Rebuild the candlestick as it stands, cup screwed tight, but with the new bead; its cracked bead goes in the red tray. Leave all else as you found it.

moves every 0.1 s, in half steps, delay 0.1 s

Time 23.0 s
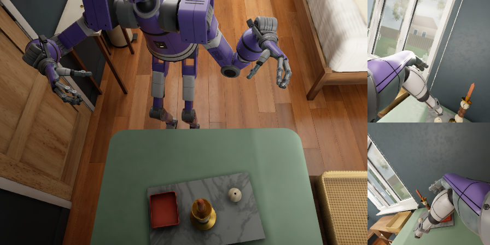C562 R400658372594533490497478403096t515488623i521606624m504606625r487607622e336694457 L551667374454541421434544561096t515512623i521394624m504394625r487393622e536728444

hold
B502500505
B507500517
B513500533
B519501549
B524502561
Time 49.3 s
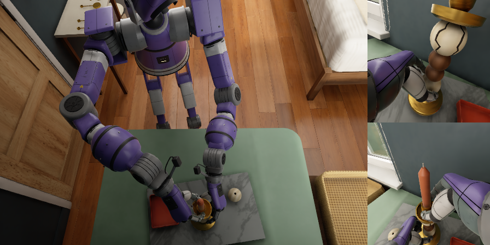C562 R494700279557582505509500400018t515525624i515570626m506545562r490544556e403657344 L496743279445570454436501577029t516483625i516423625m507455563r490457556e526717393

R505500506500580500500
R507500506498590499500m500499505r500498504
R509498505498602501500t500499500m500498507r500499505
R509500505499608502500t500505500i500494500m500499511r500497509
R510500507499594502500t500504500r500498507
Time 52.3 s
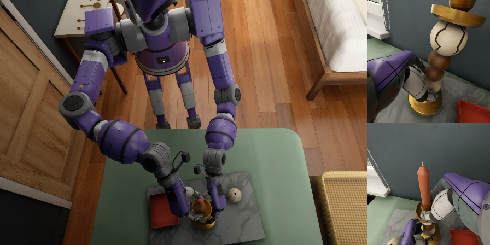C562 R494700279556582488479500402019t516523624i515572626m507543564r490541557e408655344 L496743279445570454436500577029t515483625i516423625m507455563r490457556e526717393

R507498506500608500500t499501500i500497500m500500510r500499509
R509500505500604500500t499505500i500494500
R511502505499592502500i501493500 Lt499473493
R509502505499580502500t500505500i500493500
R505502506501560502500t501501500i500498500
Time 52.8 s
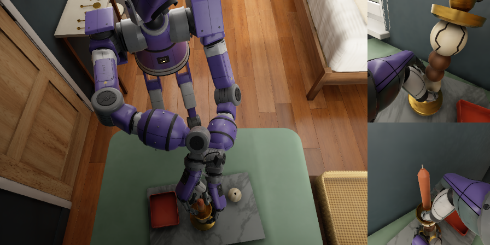C562 R495699279529582450414500449014t514525625i515567626m507543574r490540566e439656349 L496743279445570454436500577029t515483625i516423625m507455563r490457556e526717393

R503504505502530501500t502506499i501493498m499500499r500500499
R498504499502492501500t502511497i502487496m500500497r500500497
R495502494500456500500t501513497i502487496
R493500494500432500500t500510497i501489496m500500497r500500497
R493502494500416500500t500512497i502488497m500500497r500500497e366496467
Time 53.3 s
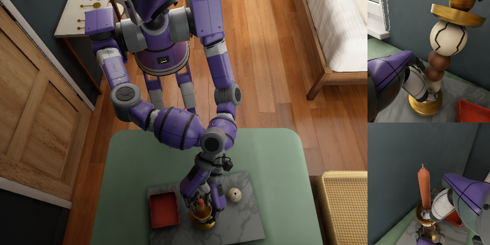C562 R495699279529582450414500449012t515527624i515565625m507543572r490540563e432655347 L496743279445570454436500577029t515483624i516423625m507455563r490457556e526717393

R494502492502400501500t500514496i502487496m500500497
R494502492502392499500i502486496m500500497r500501497
R494502492502400499500m500500497
R496502491501412498500m500500497r500501497e437500502
R498502491501422498500m500500497
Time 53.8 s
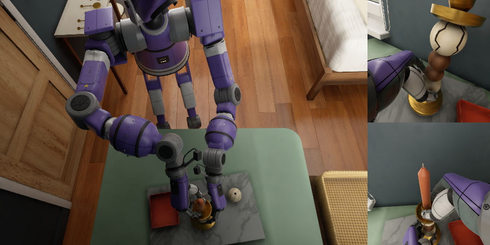C562 R495699279556582489479500402012t515528624i515566625m507544567r490541559e405655344 L496743279445570454436500577029t515483624i516423625m507455563r490457556e526717393

R498500491501432498500
R500500492500438500500t500512497m500501498r500501499
R500500492500440500500t500511497i503486496
R502500494499456498500t500505499i501494499
Rt501500500i499500500m500499501r500499501
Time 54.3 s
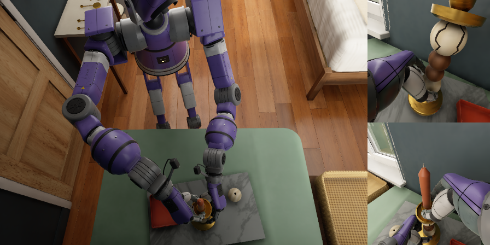C562 R495699278553582521536501407012t515528624i516566626m507545564r490542557e407661344 L496743279445570454436500577029t515483624i516423625m507455563r490457556e526717393

R500500500501514498500t500499500i499501500
R499502504502540501500t500499500i500502500
R498502506500554500500t500498500i500502500e472462502
R498502506500558500500t500497500i500503500e487484500
R500502506502566501500
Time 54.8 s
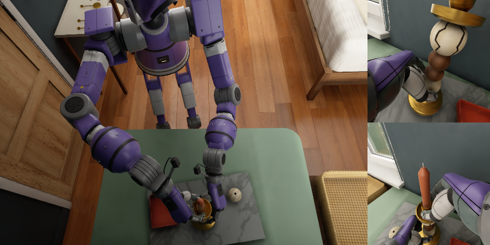C562 R494700279556582505508500400017t515525624i515570626m507543565r490541557e403656344 L496743279445570454436500577029t515483624i516423625m507455563r490457556e526717393

R503500505501578498500
R505498506498584499500m500500504r500499504
R507500506500598500500t500499500m500500506r500499506
R509500505500608500500t500503500i501495499m499500509r500500508
R511500505499600502500t500505500i501493499r500500505
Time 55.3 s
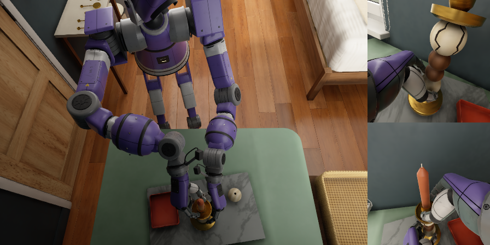C562 R495699279548582468443501418019t515523624i515571626m507543569r490540562e420655344 L496743279445570454436500577029t515483624i516423625m507455563r490457556e526717393

R508502507499586502500i500494500
R507504504501576502500t500498500i500496500
R503504503502550501500t500504499
R503502503502520501500t501510498i501493498m500500497r500500497
R498502499502480501500t501512497i501489496
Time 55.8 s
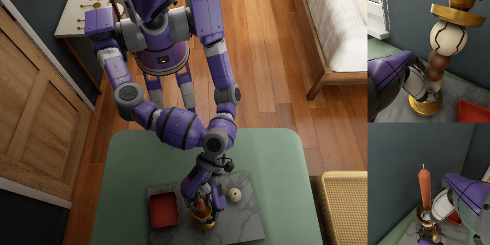C562 R495699279519582446406500467014t515526624i515566626m506543574r490540566e446657352 L496743279445570454436500577029t515483624i516423625m507455563r490457556e526717393

R495502496500446500500t501507499i501494498m500500497r500500497
R491502495500428500500t500503499i501495498m500500497r500500497
R492502493502410501500t500504499i501495499m500500497
R492502491502394501500t499507498i501494498m500500497r500500497
R492502491502394499500t499508498i501492498m500500497r500501497
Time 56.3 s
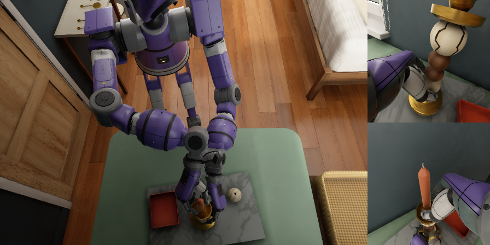C562 R495699279544582464438500422013t516527624i516566625m506543569r490540561e416654344 L496743279445570454436500577029t515483624i516423625m507455563r490457556e526717393

R494502492502406499500t499510498i501490498m500500497
R498502491501414498500t499511497i501489497m500500497r500501498e445504503
R498502491501426498500t499511497i502487496m500500497r500501498
R499500489501434498500i502486496m500501498
R501500490501440498500t499510497r500501499
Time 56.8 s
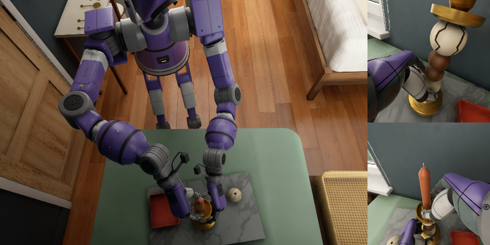C562 R495699279556582506509501400011t516529624i516567625m506543564r490542557e404656344 L496743279445570454436500577029t515483624i516423625m507455563r490457556e526717393

R500500492499444498500t499508498i501489497
R500500494499464498500t500503499i500497499
R499500498501490498500t501500500i500501500m500499501r500499501
R498500499500522500500t500499500i500502500
R499500504500546500500t500499500i501502500
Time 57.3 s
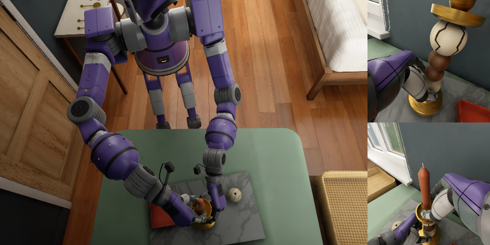C562 R495699278554582519533500406014t516527624i516568625m506543564r490542557e406660344 L496743279445570454436500577029t515483624i516423625m507455563r490457556e526717393

R498502506500556500500t500499500e477466501
R502502507502560501500i500501500e496486501
R503504505502570501500
R505498506500578500500
R505500506498588499500t500499500m500500501
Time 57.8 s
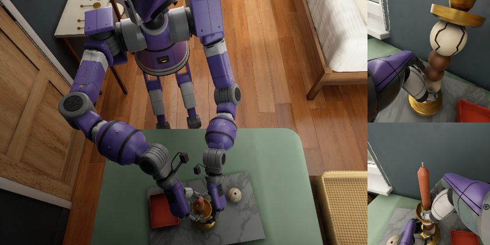C562 R495699279556582491484501401015t516526624i516570625m506543564r490541557e407655344 L496743279445570454436500577029t515483624i516423625m507455563r490457556e526717393

R507500506498600499500t499498500m500500505r500499504
R508500507500606500500t499503501i499498501m500500510r500499509
R509500505500598500500t499499501i499497501
R509502505501584502500i500496500
R507504504501570502500i500493500
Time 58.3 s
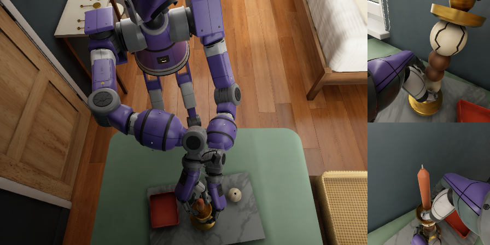C562 R495699279532581452416501445016t515524625i515568626m506543574r490540566e436655348 L496743279445570454436500577029t515483624i516423625m507455563r490457556e526717393

R505504506502542501500i500494500
R501504502502508501500t500506499i500497499
R497502497502468501500t501511498i501492497m500500498r500500498
R495502496500440500500t501515496i502487495m500500497r500500497
R491502495500424500500t501514496i503485495m500500497r500500497
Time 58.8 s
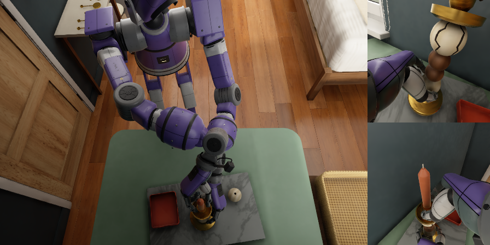C562 R495699279527582449411500454013t515527625i515566625m506543573r490541565e435655347 L496743279445570454436500577029t515483624i516423625m507455563r490457556e526717393

R492502493502406501500t501515496m500500497r500500497
R492502491502394501500i502485496m500500497r500500497
R494500492502396499500t500514496m500500497r500500497
R496502491502406499500m500500497r500500497
R498502491501416498500
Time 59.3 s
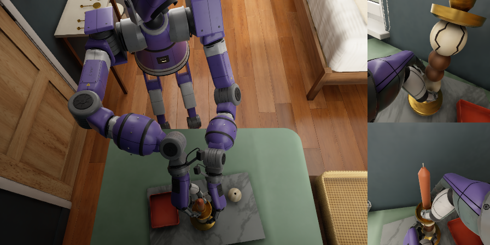C562 R495699279555582485473500404012t516528624i515566626m506544568r490541560e406655344 L496743279445570454436500577029t515483624i516423625m507455563r490457556e526717393

R498502491501426498500t499513497i502485496m500500497r500501497
R498500491501436498500
R501500490500440500500m500500497
R500500492501450498500m500501498r500501499
R499502496501470498500i502483495
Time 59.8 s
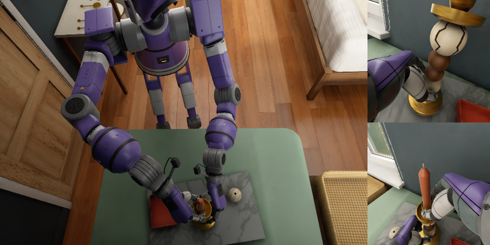C562 R495699279553582519532500405012t515528624i515566626m506544564r490542557e407661344 L496743279445570454436500577029t515483624i516423625m507455563r490457556e526717393

R499502498
Ri502485495m500501499r500501500
hold
Rt500508498i501491498
R499500498501502498500t500501500i500498500m500499501r500499500
R498500499500512500500t500499500i500501500
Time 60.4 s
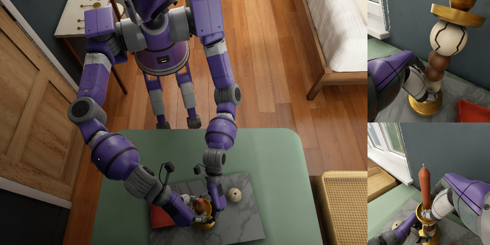C562 R495699278553582522539500408014t515527625i515567626m506545563r490543556e408662344 L496743279445570454436500577029t515483624i516423625m507455563r490457556e526717393

R498502501500532500500t500498500i500501500
R499502504502548501500t500498500i500502500
R498504506502556501500t500498500i500502500e482466503
R500502506500562500500t500496500i500504500m500500503r500499503e498488499
R502500507500572500500t500497500m500500506r500499505
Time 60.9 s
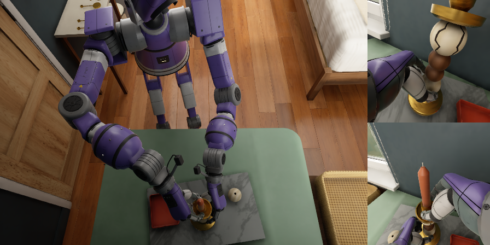C562 R494699279557582501501501400018t515524625i515571626m506544564r490542557e403656344 L496743279445570454436500577029t515483624i516423625m507455563r490457556e526717393

R505498506500582500500i500501500m500499507r500498506
R507496504498592499500m500500506r500499506
R508502507500606500500t500502500i500497500m500500505r500500505
R508502507500606500500t500506500i500493500r500500503
R510502507499592502500i500493500
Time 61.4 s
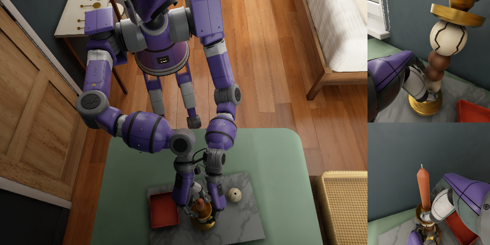C562 R495699279540582458428501431016t515525625i515569626m507543574r490540566e425655345 L496743279445570454436500577029t515483624i516423625m507455563r490457556e526717393

R507502504501580502500t500505500i501493500
R505502504502564501500t500503499i500496499
R503504503502534501500t501508498i501491497m500500499r500500499
R500504500499496502500t502513496i502486495m500500497r500500497
R495502496499458502500t502515496i502484495
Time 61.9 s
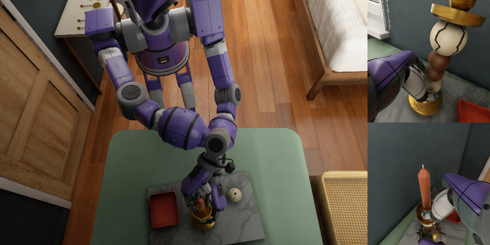C562 R495699279520582446407500464012t515527624i515565625m507544573r490540565e444657351 L496743279445570454436500577029t515483624i516423625m507455563r490457556e526717393

R493502496500434500500m500500497r500500497
R492502493502418499500m500500497r500500497
R492502491502400501500m500500497
R494502492502394501500m500500497r500500497
R496502493502400499500
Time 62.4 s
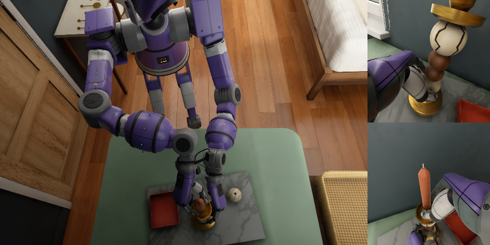C562 R495699279552582479463500407012t516527624i515565625m507544568r490540559e413655344 L496743279445570454436500577029t515483624i516423625m507455563r490457556e526717393

R498502493502410499500t499515496m500500497r500501497e432502503
R498502493501420498500
R500502492501432498500t499513496m500500497r500501498
R500502492501438498500
R500500492501440498500r500501499
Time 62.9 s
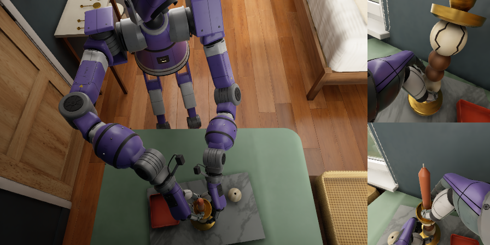C562 R495699279555582512521501402012t515528624i515566625m507544564r490541557e404658344 L496743279445570454436500577029t515483624i516423625m507455563r490457556e526717393

R500502494499456498500t500506499i501493499
Rt501500500i500501500m500500501r500500501
R498502499500510500500t500499500i500501500r500499501
R499502502502538501500t500499500i500501500 Lt500474494
R498500506502554501500t500498500i500502500
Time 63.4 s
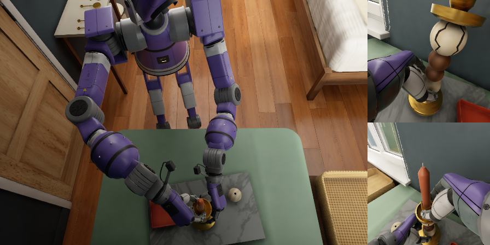C562 R494699279555582514523500403015t516526624i515568626m507544565r490541557e405659344 L496743279445570454436500577029t515483624i516423625m507455563r490457556e526717393

R500500508500558500500t500497500i500503500e485476502
R500502506500564500500i500503500e504494499
R503502505501576498500i500502499
R505498506499584498500m500500503r500500502
R507500506500596500500i501500500m500500506r500499505
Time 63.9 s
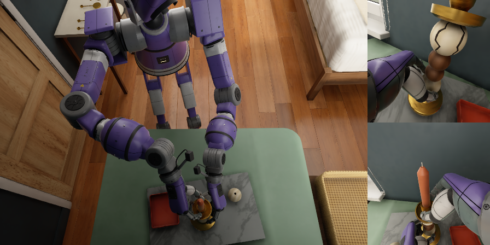C562 R494699279555582482468501405019t516523624i515572625m507544565r490541558e408655344 L496743279445570454436500577029t516483624i516423625m507455563r490457556e526717393

R508500507499608502500t499502500i500498500m499500509r500499508
R511500505499602502500t499505500i500496500
R511502505499588502500i500496500r500500504
R507502504502576501500t500501500i500496500m500500501
R505502506502554501500t501499500i500496500
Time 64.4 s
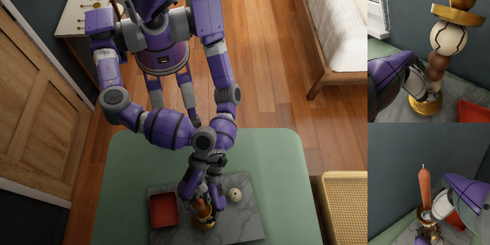C562 R495699279525582448409500458015t514526625i515568625m506544574r490540566e440656349 L496743279445570454436500577029t516483624i516423625m507455563r490457556e526717393

Ri500495500
R499502498499484502500t500503499i500498499
R495502494500448500500t501509498i501493498m500500498r500500498
R492502493500428500500t501514497i502488497m500500497r500500497
R492502493502412501500t501514496i502486496m500500497r500500497
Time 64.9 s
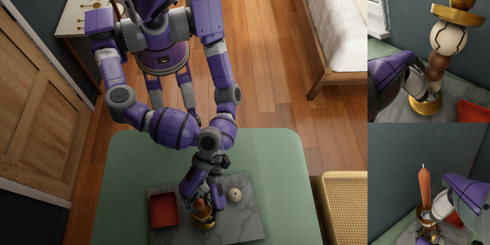C562 R495699279534582453419500441013t515527624i516566625m506544572r490540564e431655346 L496743279445570454436500577029t516483624i516423625m507455563r490457556e526717393

R492502491502398501500m500500497r500500497
R495502490502396499500m500500497r500500497
R496502493502404499500t500514497m500500497r500500497
R498502493501412498500m500500497r500500497e439504503
R498502491501422498500
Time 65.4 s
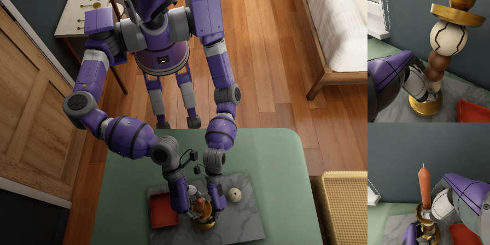C562 R495699279556583495490501401011t516529624i515567625m506544568r490540560e405655344 L496743279445570454436500577029t516483624i516423625m507455563r490457556e526717393

R498500491501434498500t500512497m500500497r500501497
R501500490501440498500
R500500492499442498500t500510497i502489497m500500498
R502502494499462498500t500504499i501496499m500500501r500500501
R501502498501488498500t500499500i500501500m500500502r500499502
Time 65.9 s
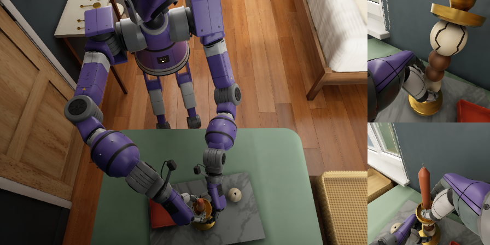C562 R495699278553582522538500408012t516528624i516567625m506544565r490541557e407661344 L496743279445570454436500577029t516483624i516423625m507455563r490457556e526717393

R500500500500520500500i500501500
R499502504500544500500t500499500i500502500
R498502506500556500500t500498500i500502500e474464503
R500502506502558501500t500498500i500502500e491484502
R502502507502568501500
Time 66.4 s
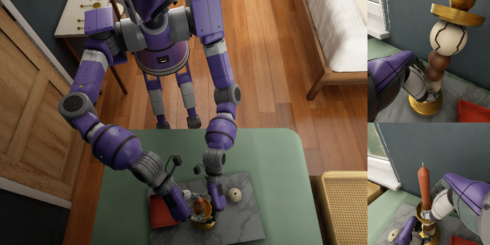C562 R494699279557582501500501400017t516525624i516570625m506544567r490540559e403656344 L496743279445570454436501577029t516483624i516423625m507455563r490457556e526717393

R505500506500580500500
R505498506498588499500t500498500m500500503r500500503
R507498506498600499500m500500505r500500505
R508500507500606500500t499504500i499497500m500500507r500500507
R510500507499598502500i499496500
